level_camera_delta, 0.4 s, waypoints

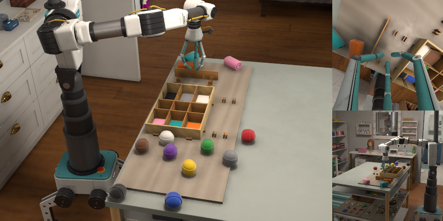R 85 1052 1919, -1 100 -1, -24 -1 -97, 24, tips 0 -18 200, 16 9 200, -16 10 199. Base. Camera 1158, -2 56 83, 100 4 0

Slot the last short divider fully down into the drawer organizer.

R512541550502501498499t500500500i500500500m500500500 B500500500
